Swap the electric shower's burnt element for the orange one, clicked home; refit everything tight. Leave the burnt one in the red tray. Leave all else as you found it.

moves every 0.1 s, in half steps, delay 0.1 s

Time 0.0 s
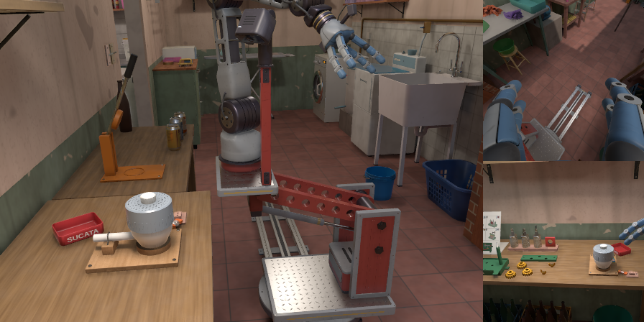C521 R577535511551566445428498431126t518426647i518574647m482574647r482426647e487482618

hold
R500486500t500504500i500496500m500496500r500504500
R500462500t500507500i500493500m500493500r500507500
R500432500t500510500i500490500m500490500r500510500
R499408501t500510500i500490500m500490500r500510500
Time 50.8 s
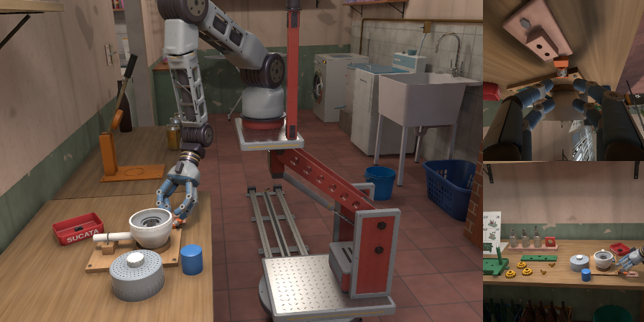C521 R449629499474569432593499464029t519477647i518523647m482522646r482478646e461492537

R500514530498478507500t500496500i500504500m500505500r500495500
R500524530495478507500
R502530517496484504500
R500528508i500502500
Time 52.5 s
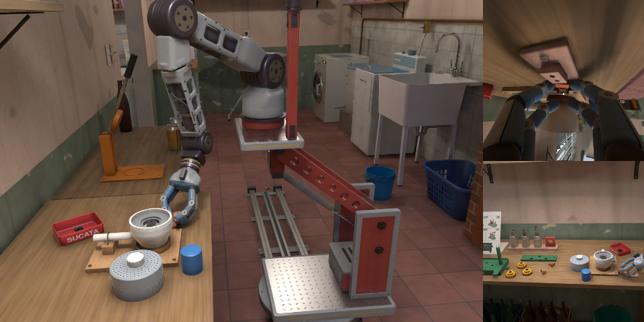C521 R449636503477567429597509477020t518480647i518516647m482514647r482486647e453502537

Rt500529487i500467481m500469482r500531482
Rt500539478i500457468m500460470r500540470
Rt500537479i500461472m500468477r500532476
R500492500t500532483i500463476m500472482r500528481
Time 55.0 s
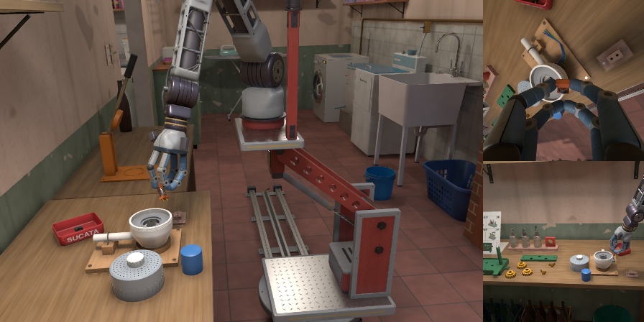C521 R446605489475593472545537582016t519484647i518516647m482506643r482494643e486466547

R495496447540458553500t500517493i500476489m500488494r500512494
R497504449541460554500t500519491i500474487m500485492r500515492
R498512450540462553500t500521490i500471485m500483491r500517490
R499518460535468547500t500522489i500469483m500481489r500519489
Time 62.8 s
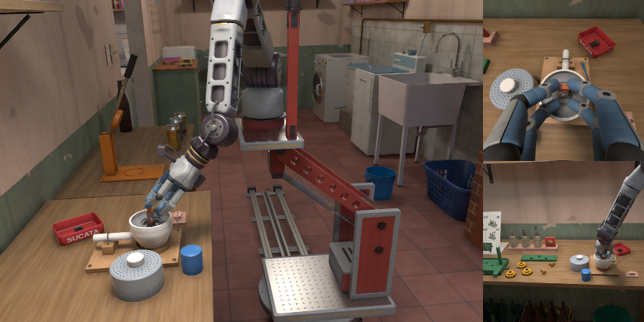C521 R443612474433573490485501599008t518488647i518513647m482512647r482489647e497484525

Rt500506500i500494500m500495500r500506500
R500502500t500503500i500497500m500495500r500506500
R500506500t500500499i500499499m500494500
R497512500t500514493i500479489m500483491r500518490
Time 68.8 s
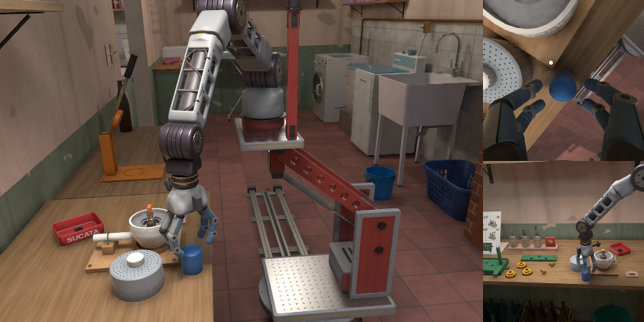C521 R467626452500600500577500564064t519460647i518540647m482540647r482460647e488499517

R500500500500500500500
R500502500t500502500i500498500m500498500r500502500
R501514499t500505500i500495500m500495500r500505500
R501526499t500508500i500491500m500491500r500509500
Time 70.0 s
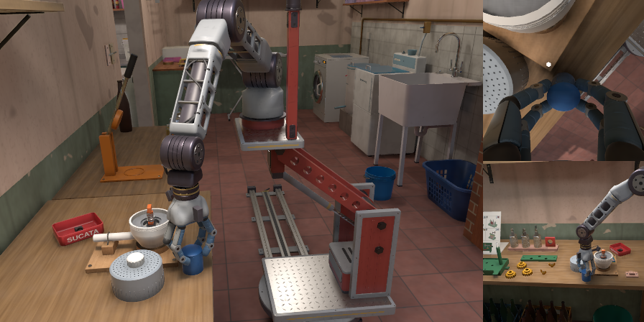C521 R467632451500600500577500564033t519475646i518525646m482524646r482476646e487504515

Rt500528487i500460480m500460480r500539480
R500496500t499525489i500464483m500464483r500536482
R499480501500502500500t499522491i500467485m500467485r500533484
R496460501t499521492i500469487m500469487r500531486
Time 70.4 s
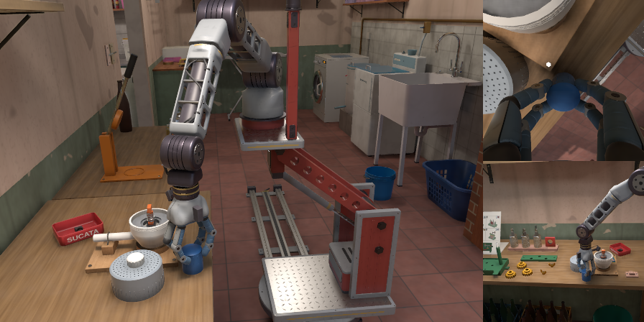C521 R467631452500600500577500563031t519476646i518524645m482523645r482477646e487503516

R488436508500506500500t499520492i500470488m500470487r500530487
R477420516500510500500t499519493i500471488m500471488r500529488
R462412529500512500500i500472489m500472488r500528488
R451412539500512500500
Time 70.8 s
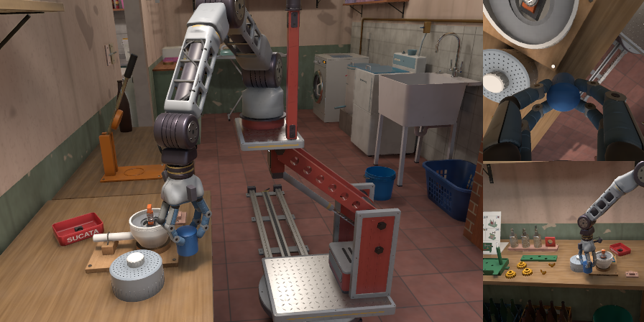C521 R462616455500600499581500559032t519476646i518524645m482523646r482477646e486492522

R441414548501512499500
R434420552501512499500t499518493m500473489
R426430556501512501500
R426442556501512501500
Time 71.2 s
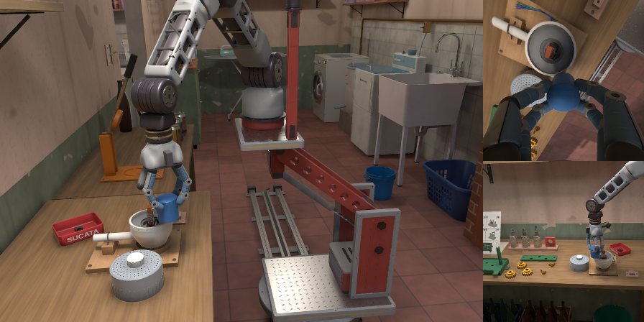C521 R449600465500600499586500551032t519476646i518524646m482523646r482477646e482481533

R438474548500510500500
R454508536501508499500
R476546519
R491566505501502501500
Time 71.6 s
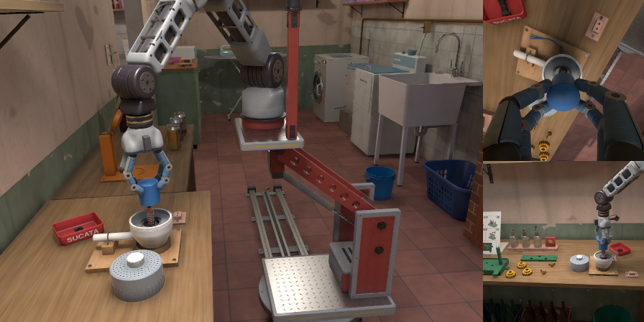C521 R439599473501600500589499546032t519476646i518524646m482523646r482477646e476480537

R500564500
R503544500
R501522499
R500508500
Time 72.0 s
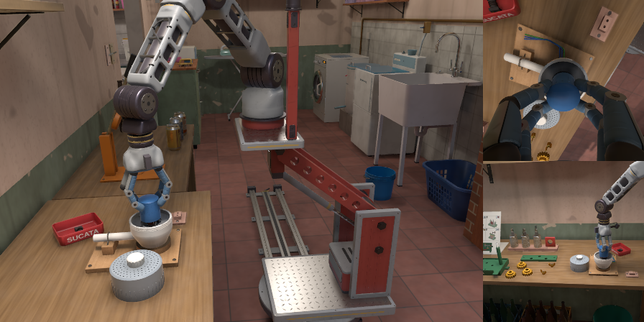C521 R439609473500600500589500546032t519476646i518524646m482523646r482477646e474485533

hold
hold
R501502499
R500508497
R500510497
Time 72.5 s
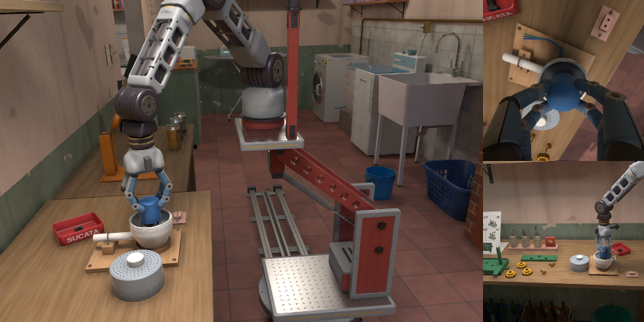C521 R439610473500600500589500546032t519476646i518524646m482523646r482477646e474485533

R499510499
R500512500
R500516500
R501518501
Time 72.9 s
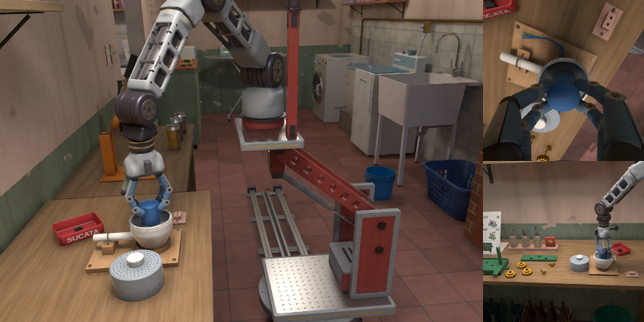C521 R439612473500600500589500546032t519476646i518524645m482523646r482477646e474486532

R501520501
R501520501
Rt500519493i500471488m500471488r500529488
R501514501t500520492i500470487m500470487
R501508501
R501504501
R500502500
R500500500
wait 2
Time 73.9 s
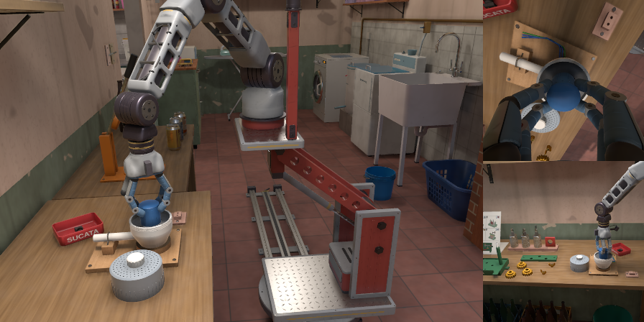C521 R439612473500600500589500546036t520475646i518526646m482525646r482475646e474486532

R500502500t499510497i500484495m500484495r500516495
R500504500t500501500i500499500m500499500r500501500
Rt500499500i500501500m500501500r500499500
R500502500
Rt500499500
R501500501i500500499m500500499r500499500
R500498500t500495500i500504500m500505500r500495500
R500492500t499491500i500508500m500509500r500491500
R500474500t499491500i500508501m500508501r500491500
R500456497t499496501i500505501m500505501r500495501
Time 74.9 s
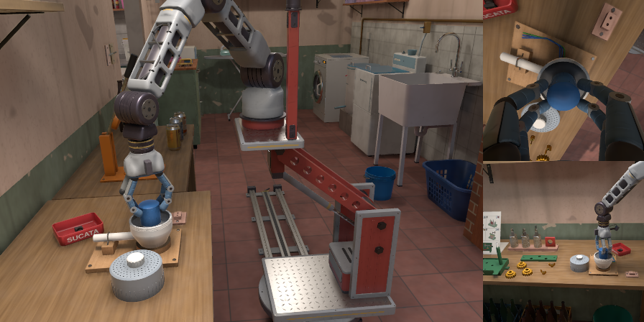C521 R439610473500600500589500546050t519466646i518532646m482532646r482467646e474485533

R499444487500498500500t500500501
R499448472
R497474438500496500500t500501500r500501500
R495508405500494500500
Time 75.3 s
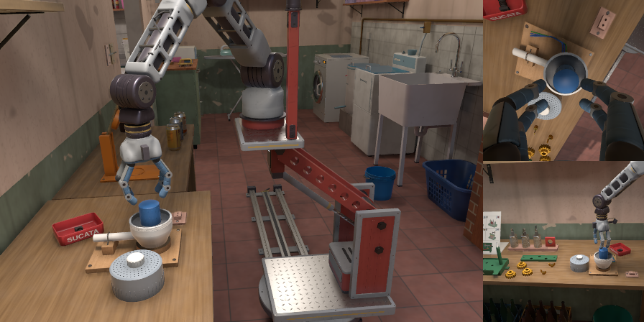C521 R439600466500600500588500547052t519466647i518534646m482534647r482465647e476484533

R494538389500492500500
R495552394499494499500
R497562408499494499500
R497566425499494501500
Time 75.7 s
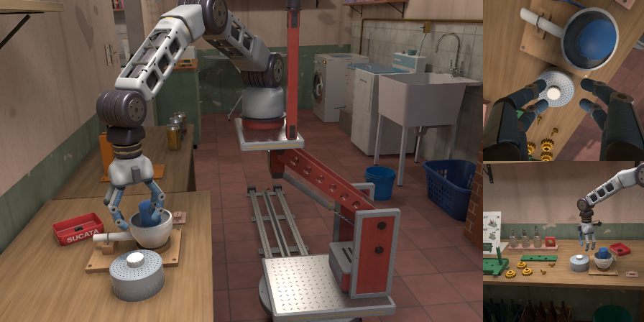C521 R438610445501600500586499552052t519466647i518534646m482534647r482466647e474505520

R497560449499496501500
R497552470499498501500
R498530489
hold
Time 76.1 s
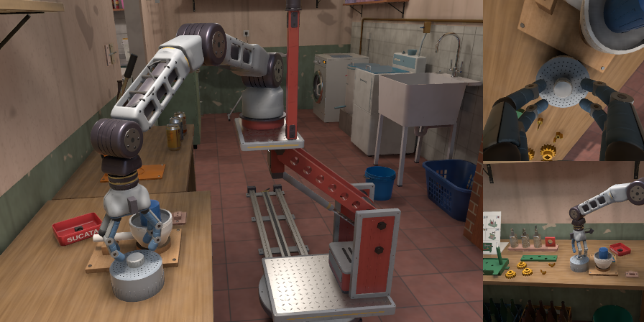C521 R437620437500600500584500554052t519466647i518534646m482534647r482466647e474519515

hold
hold
R500510500t500502500i500498500m500498500r500502500
R500520500t500505500i500495500m500495500r500505500
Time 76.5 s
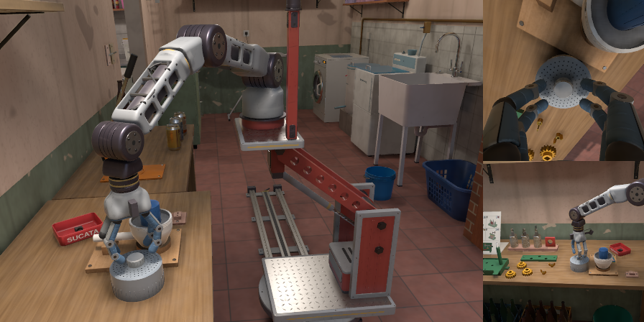C521 R437621437500600500585500553052t519466647i518534646m482534647r482466647e474519515

R500526500t500509500i500492500m500492500r500509500
R500522500t500510500i500489500m500489500r500511500
R500514500t500511500i500488500m500488500r500512500
Rt500511500i500488500m500488500r500512500
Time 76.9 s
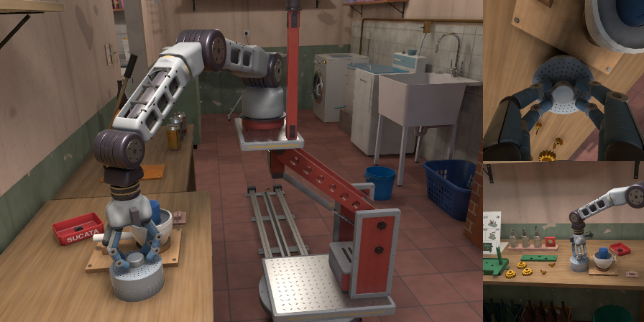C521 R437625437500600500585500553030t519478647i518524647m482524647r482477647e474522514

Rt500504499i500495499m500495499r500506499
Rt500515494i500479492m500479492r500521491
Rt500503499i500496499m500496499r500505499
Rt500515495i500480492m500480492r500520492
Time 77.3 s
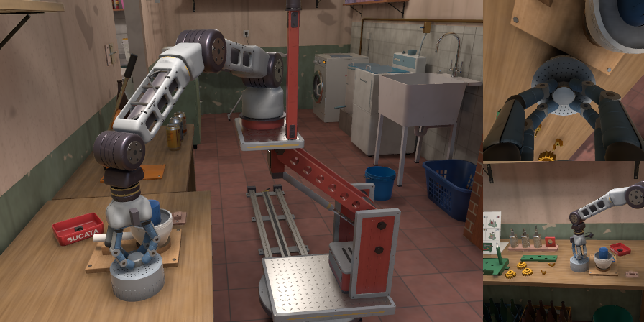C521 R437625437500600500585500553015t519485645i518516645m482515645r482485645e474522514

Rt499525488i500466481m500467482r500534481
Rt499529484i500459474m500460475r500540474
Rt499524486i500464478m500465479r500535478
Rt499520489i500469483m500470483r500530483
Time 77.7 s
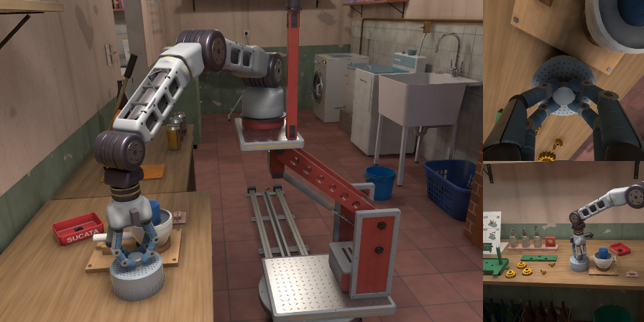C521 R437625437500600500585500553011t519488645i518515645m482513645r482487645e474522514

Rt499517491i500472485m500473486r500527485
R500496500t499516492i500474487m500475487r500525487
R500478500500498500500t499515493i500475488m500477488r500524488
R501454501500494500500t498514493i500476489m500478489r500523489
R501428504500492500500t498514494i500477489m500479490r500522489
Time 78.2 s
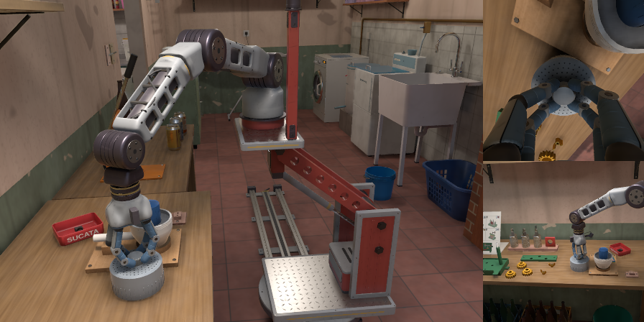C521 R437623437500600500584500554011t520488645i518515645m482514645r482487645e474519515

R500410508501490499500t498513494r500521490
R499396520501488499500i500478490
R500390533500486500500m500480491
R502394550500484500500
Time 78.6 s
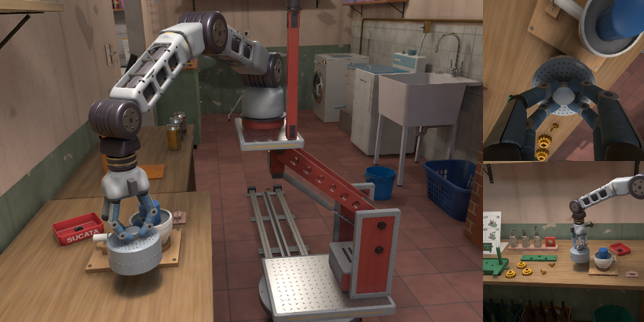C521 R437604440500600500579500561012t519487645i518515645m482514645r482487645e475504520

R502406565500484500500
R504428585501484499500
R505450601500486500500i501479490m501480491r501520491
R505486609501486499500
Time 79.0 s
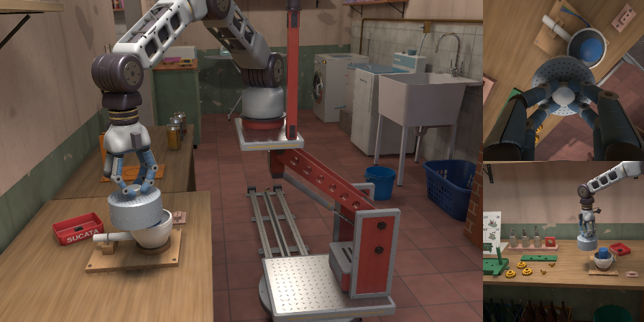C521 R438586455500600500572500569012t519487645i518515645m482514645r482487645e478483533

R506514602501486499500
R504548567501490499500
R501566531
R500570506501498501500
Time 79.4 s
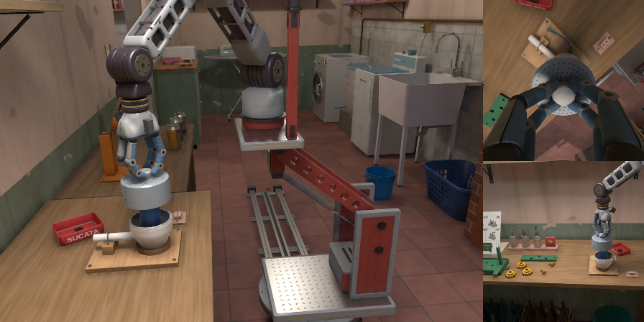C521 R439591473501600499566500575012t519487645i518515645m482514645r482487646e478477539

R500556500
R501536499
R500522500
R500512500t499513494i501479490m501481491r501520490
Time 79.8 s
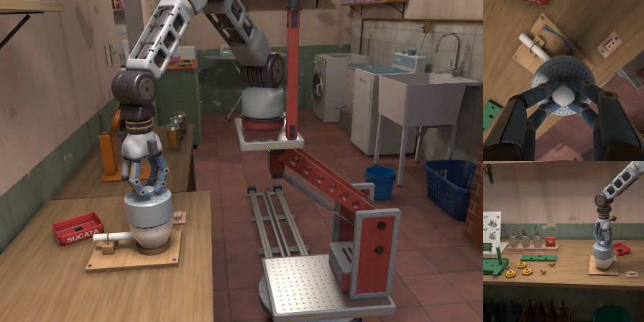C521 R439601473500600500566500575012t519487645i518515645m482514645r482487646e476480536

R499512499
hold
R500502500
Ri501478490m501480491r501520491
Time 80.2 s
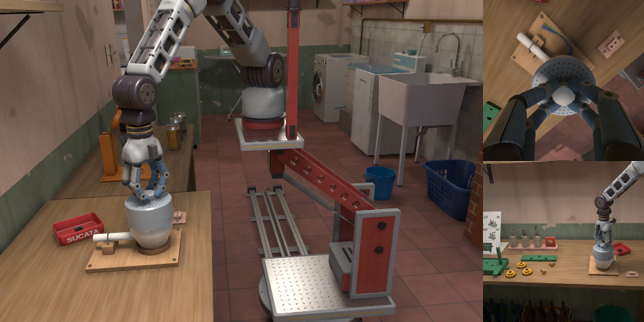C521 R439603473500600500566500575012t519487645i518515645m482514645r482487645e476481536

Ri501478490m501480491r501520491
R500502500500504500500i501478490m501480491r501520491
R500502500500522500500i501479490m501480491r501520491
R500502500500546500500i501479490m501480491r501520491
R500502500500576500500i501479490m501480491r501520491
R500502500500598500500i501479490m501480491r501520491
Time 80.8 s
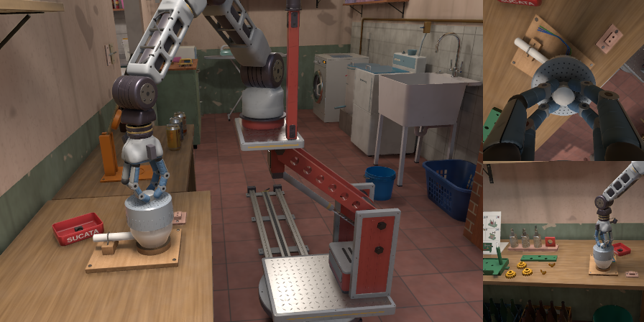C521 R439603473500600500581500559012t519487645i518515645m482514645r482487645e476481536

R500502500501608499500t498513494i501479490m501480491r501520491
R500502500501610499500i501479490m501481491r501520491
R500502500500610500500i501479490m501481491r501520491
R500502500500610500500i501478490m502480491r502520491
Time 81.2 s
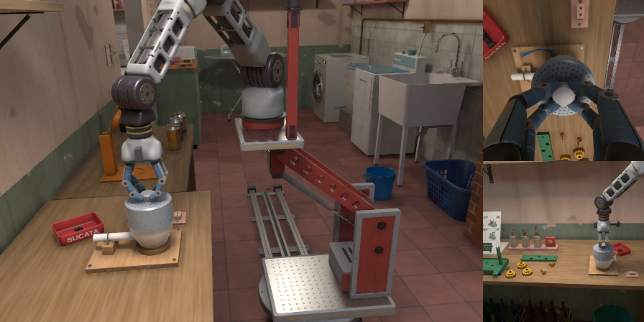C521 R439603473500600500599500487012t519487645i518515645m482514645r482487645e476481536

R500502500500610500500i502478490m502480491r502521491
R500502500500612500500t499514494i502478490m502480491r502521491
R500502500500612500500i502478490m502480491r502521491
R500502500500610500500i502478490m502480491r502521490
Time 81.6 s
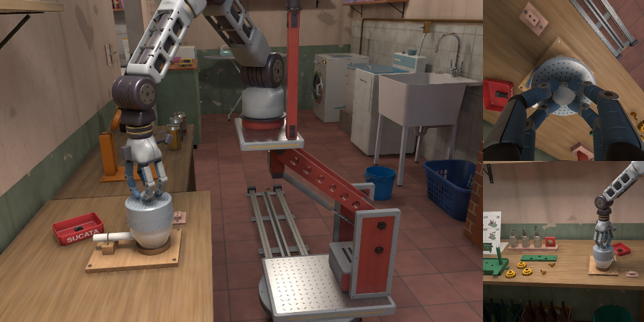C521 R439603473500600500561500420012t519487645i518515645m482514645r482487646e476481536

R500502500500610500500i502479490m502480491r502521490
R500502500500610500500i502479490m502481491r502520490
R500502500499612499500t498513494i502479490m502481491r502520490
R500502500499612499500i502479490m502481491r502520491
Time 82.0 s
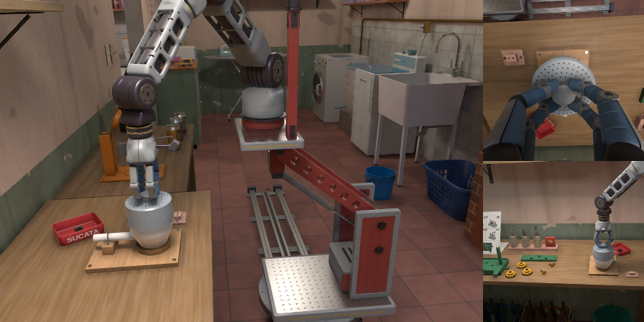C521 R439603473500600500487500401012t519487645i518515645m482514645r482487646e476481536

R500502500500610500500i502479490m502481491r502520491
R501502499501610499500t499514494i502478490m502480491r502521491
R501502499500610500500i502478489m502480490r502521490
R500502500500610500500i502478489m502480490r502521490
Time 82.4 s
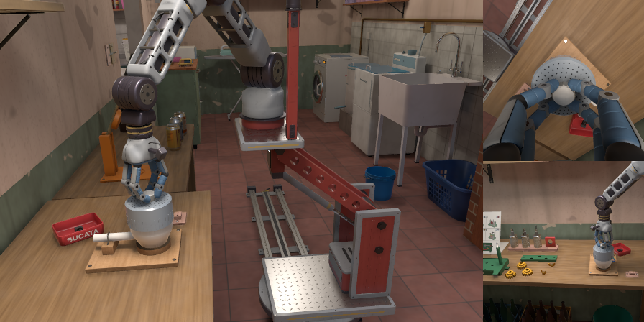C521 R439603473501600500420500440012t519487646i518515645m482514645r482487646e476481536

R500502500500610500500i502478490m502480491r502521490
R500502500500612500500i502478490m502480491r502521490
R501500499500612500500i502479490m502480491r502521490
R501500499500610500500i502479490m502480491r502521490
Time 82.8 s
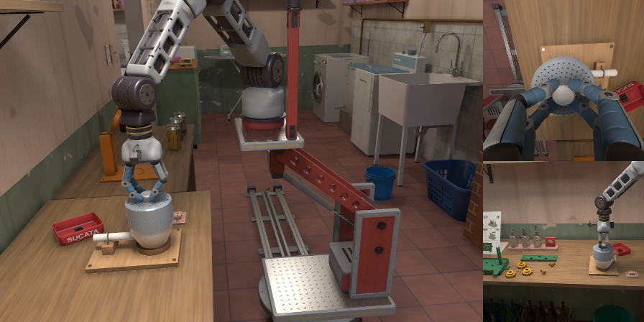C521 R439603473500600500401500514012t519487645i518515645m482514645r482487646e476481536

R500500500500610500500i502479490m502480491r502521491
R500500500500610500500i502479490m502480491r502520491
R500500500500612500500i502479490m502480491r502520490
R500500500500612500500t498514494i502479490m502481491r502520490
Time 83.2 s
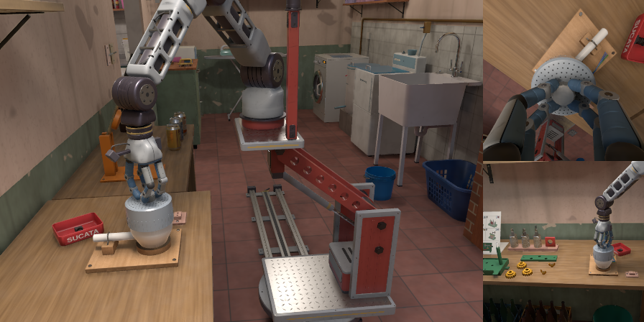C521 R439603473500600500440501580012t519487646i518515645m482514645r482487646e476481536

R500500500500610500500i502479490m502481491r502520490
R500500500500606500500i502479490m502481491r502520490
R500500500501588499500i502479490m502480491r502521490
R500500500501566499500i502479490m502480491r502521490
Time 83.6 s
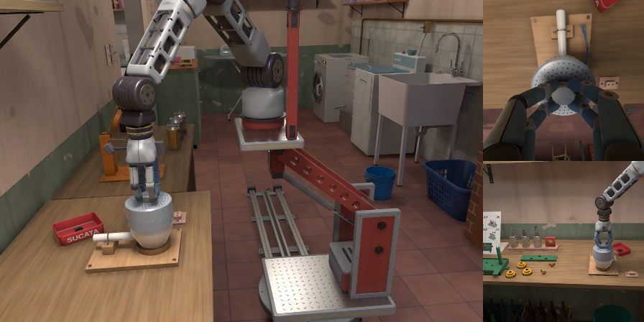C521 R439604473500600499512501599012t519487646i518514645m482514645r482487646e476481536

R500500500500536500500i502479490m502480491r502521490
Ri502479490m502480491r502521490
R500500500500502500500i502479490m502481491r502520490
Ri502479490m502481491r502520490
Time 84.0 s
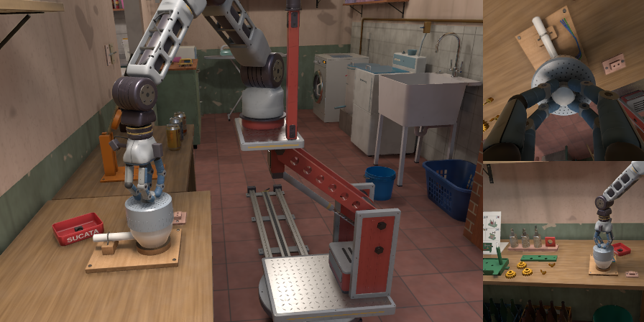C521 R439604473500600499534500594012t519487646i518515645m482514645r482487646e476481536

Ri502479490m502481491r502520490
Rt499511495i502484493m502485493r502516493
Rt500504498i501494498m501495498r501505498
R500498500t500499500i500501500m500501500r500499500
hold
R500496500t499499500
R500494500i500501500m500501500r500499500
R500492500500496500500t499497500i500503500m500503500r500497500
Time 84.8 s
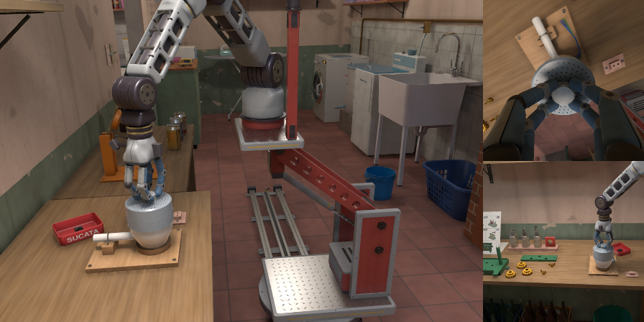C521 R439603473500600500534500594017t519484646i518517646m482516646r482484646e476481536

R500494500500478500500t499492500i500507500m500507500r500492500
R500496500500454500500t499490500i500509500m500510500r500490500
R500500500500426500500i500506500m500508500r500493500
R500500500500404500500t500497500m500504500r500497500
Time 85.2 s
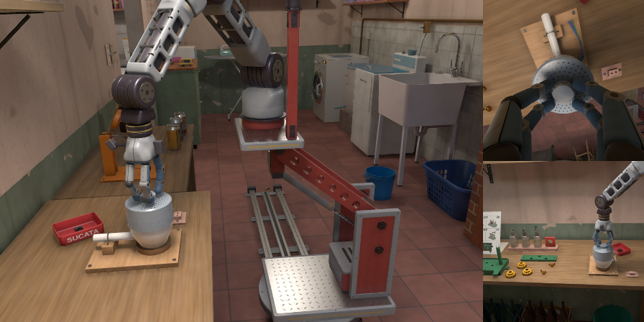C521 R439602473500600500504500600035t518474646i518525646m482525646r482475646e476481536

R500500500500392500500t500501500
R500500500500390500500i500500501m500499501
R500502500500390500500
R500502500500390500500
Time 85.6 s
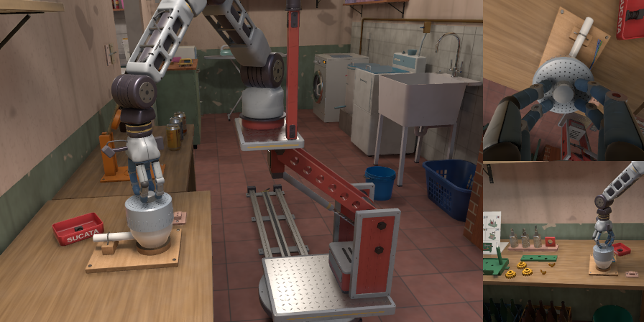C521 R439602473500600500433500574035t518475646i518526647m482525647r482475646e476481536

R500500500499390499500i500499500
R500500500499390499500
R500500500499390501500
R500500500499390501500
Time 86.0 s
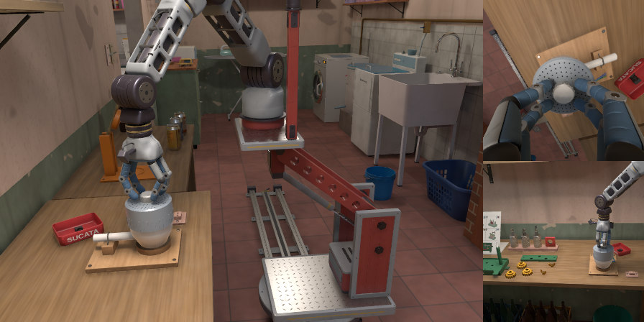C521 R439603473500600500400500505034t518475646i518525647m482525647r482475646e476481536

R500498500500390500500
R500500500500390500500
R500500500500390500500
R500500500500390500500
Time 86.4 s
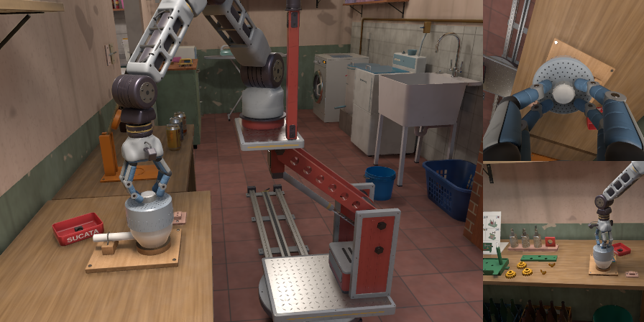C521 R439602473500600500426500433034t518475646i518525647m482525647r482475646e476481536

R500500500500390500500
R500500500500390500500
R500500500500390500500
R500500500500390500500
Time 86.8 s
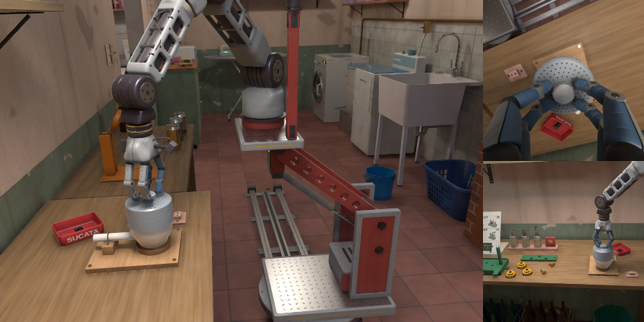C521 R439602473500600500495500400034t518475646i518525647m482525647r482475646e476481536

R500500500500390500500
R500500500500388500500
R500500500500388500500
R500500500500390500500
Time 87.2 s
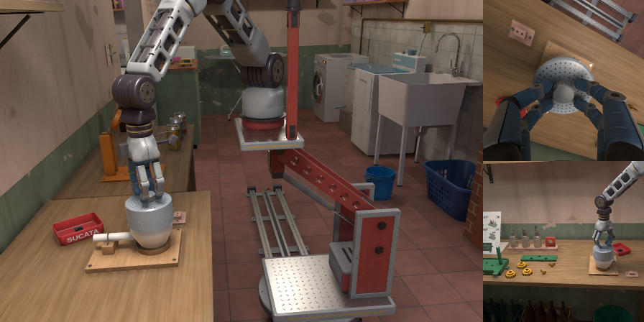C521 R439602473500600500568500426034t518475646i518525647m482525647r482475646e476481536

R500500500500390500500
R500500500500390500500
R500500500500390500500
R500500500500390500500
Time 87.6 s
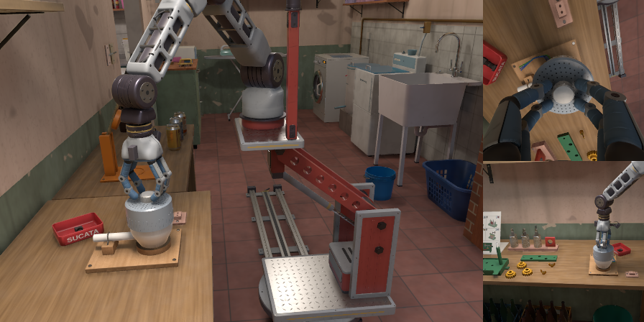C521 R439602473500600500600500496034t518475646i518525647m482525647r482475646e476481536

R500500500500390500500
R500500500500394500500
R500500500500412500500
R500500500500434500500
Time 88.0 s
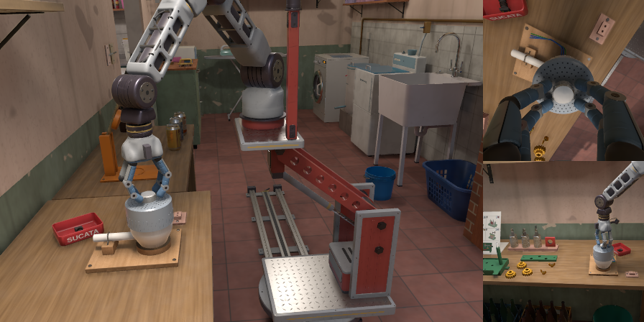C521 R439602473500600500578500563034t518475646i518525647m482525647r482475646e476481536

R500500500500464500500
hold
hold
R500504500i500498500m500498500
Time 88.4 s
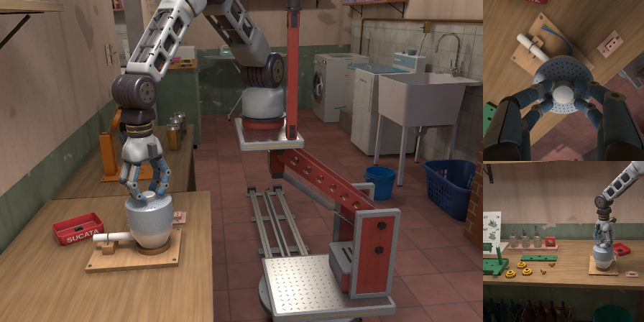C521 R439602473500600500567500575034t518475646i518525647m482525647r482475646e476481536

R500508500t500504501i500494500m500494500r500504501
Rt500507501i500491500r500508501
Rt500510500i500495500m500494500r500511500
Rt500505500i500494500m500494500r500506500
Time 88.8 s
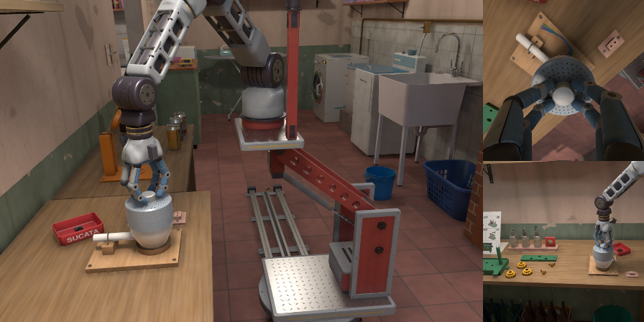C521 R439603473500600500567500574021t518482647i518518647m482519647r482481647e476481536

Rt500501500i500498500m500497500
Rt500510496i500484494m500485494r500515494
R500500500500502500500t500520490i500473486m500474486r500527486
R500500500500522500500t500518492i500476489m500477489r500525488
R500500500500546500500t500514494i500480491m500481492r500521491
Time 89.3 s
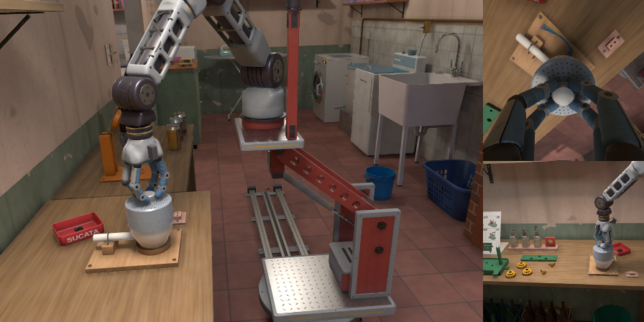C521 R439604473500600500568500573012t519486645i518514645m482514645r482485646e476482535

R500498500500574500500m500482492r500520491
R500498500500596500500t499512495i500481492
R500498500500608500500m500483492r500519491
R500498500500610500500i500482492
